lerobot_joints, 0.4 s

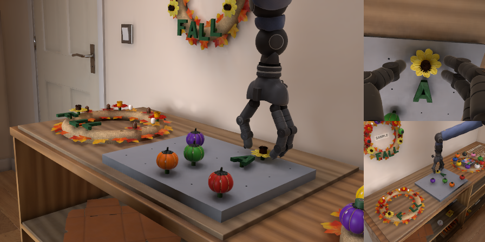R joints 105 54 -127 90 -66 9 -127, 785 -517 75, 0 0 -100, -31 -95 0, 69, tips 0 -46 177, 15 45 179, -15 44 178. Torso joints 748. Camera -162 -802 372, 85 47 -24, 49 -87 3
{"j1.pos": 105.2, "j2.pos": 53.8, "j3.pos": -126.8, "j4.pos": 89.9, "j5.pos": -65.7, "j6.pos": 8.8, "j7.pos": -126.9, "grip.pos": 45, "thumb_x.pos": 0.0, "thumb_y.pos": -46.3, "thumb_z.pos": 176.9, "index_x.pos": 15.2, "index_y.pos": 45.1, "index_z.pos": 178.5, "middle_x.pos": -15.2, "middle_y.pos": 44.4, "middle_z.pos": 177.9, "t1.pos": 748.4}

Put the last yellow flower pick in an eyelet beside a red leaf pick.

{"j1.pos": 102.4, "j2.pos": 54.5, "j3.pos": -123.6, "j4.pos": 89.3, "j5.pos": -66.6, "j6.pos": 7.2, "j7.pos": -127.8, "grip.pos": 46, "thumb_x.pos": 0.0, "thumb_y.pos": -46.6, "thumb_z.pos": 176.9, "index_x.pos": 15.2, "index_y.pos": 45.2, "index_z.pos": 178.5, "middle_x.pos": -15.2, "middle_y.pos": 44.7, "middle_z.pos": 177.9, "t1.pos": 748.0}
